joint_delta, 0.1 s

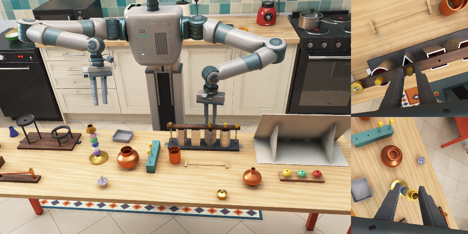R joints 111 48 -106 137 -106 77 34, 533 -197 319, 42 4 -91, 77 -54 33, 39. L joints 79 63 -93 130 -102 83 57, 452 313 157, 1 -1 -100, -17 -99 0, 25. Torso joints 745. Base. Camera 1675 326 1049, -81 -12 -57, -11 99 -6

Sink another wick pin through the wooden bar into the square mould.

R500500500499500500499500 L538469528500552540524500 B500500500
